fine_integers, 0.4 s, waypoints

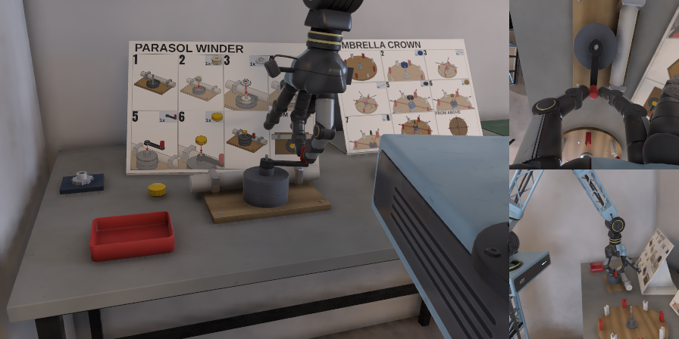R 542 255 886, -3 10 -99, 95 32 0, 14, tips 0 -21 176, 30 122 160, 0 17 179, -30 122 159. Camera -230 354 1139, 93 -1 -36, 0 -100 2
54190,25496,88587,-17791,-24793,-990,1396,0,-2069,17623,3034,12190,15954,0,1657,17868,-3034,12218,15930

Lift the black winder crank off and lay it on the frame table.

54169,25679,88954,-18054,-25169,-561,0,0,-974,17103,3034,11162,16749,0,-80,17035,-3034,11201,16716
